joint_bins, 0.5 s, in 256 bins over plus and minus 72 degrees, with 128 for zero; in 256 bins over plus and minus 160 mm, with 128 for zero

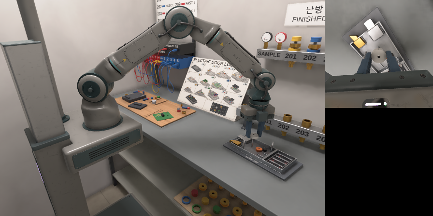R joints 42 52 -4 79 5 50 -102, 495 -432 77, 0 0 -100, 81 -59 0, 34. Torso joints 543. Base. Camera -220 -750 511, 57 72 -40, 77 -64 -5

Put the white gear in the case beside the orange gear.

128 130 128 128 128 126 128 66 128 128 128 128
